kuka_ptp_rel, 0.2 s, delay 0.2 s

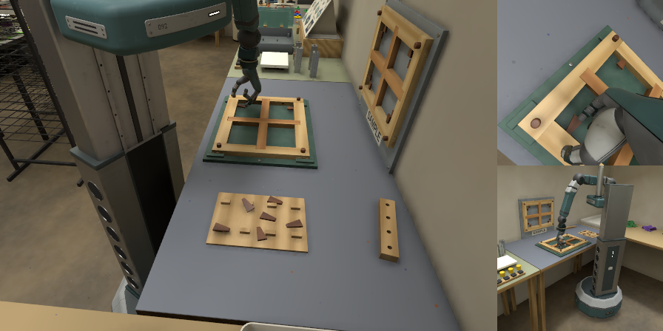R joints -100 79 83 18 70, -58 476 852, -52 -30 -80, 69 40 -60, 31, tips 15 17 124, 14 81 125, 7 44 74. Torso joints 900. Base. Camera 586 -389 1366, -45 65 -62, 82 58 1

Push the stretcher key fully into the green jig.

PTP_REL {A1 0.29, A2 0.70, A3 -0.95, A4 0.25, A5 -0.29}
GRIP(25.4)
SET_index({index_x 0.5, index_y -1.5, index_z -0.9})
